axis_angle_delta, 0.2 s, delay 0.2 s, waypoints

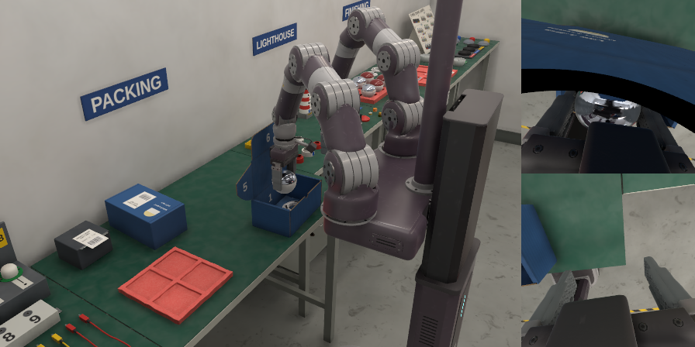R 364 -367 164, 1 -1 -100, 2 -100 1, 94. L 392 -78 150, 1 1 -100, 2 -100 -1, 79. Base. Camera -308 1108 911, 49 -73 -47, -84 -54 -3

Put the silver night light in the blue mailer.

right position: 0.0 0.1 0.0; rotation: 0.98 0.08 -0.18 0.4
left position: 0.2 -7.0 0.0; rotation: -0.83 -0.54 0.11 0.6; gripper: 7.6
base: 0.0 0.0 0.0
